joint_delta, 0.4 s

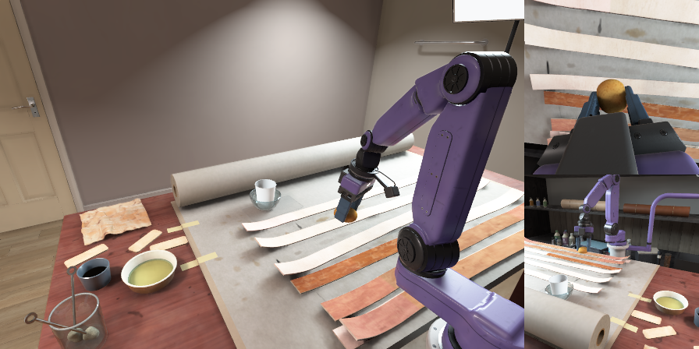R joints 13 21 -5 138 11 38 -42, 355 -154 1039, 21 0 -98, 0 -100 0, 48. Camera 45 475 1460, 64 -64 -42, -70 -71 0

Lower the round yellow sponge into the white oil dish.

R347483538448453495705499
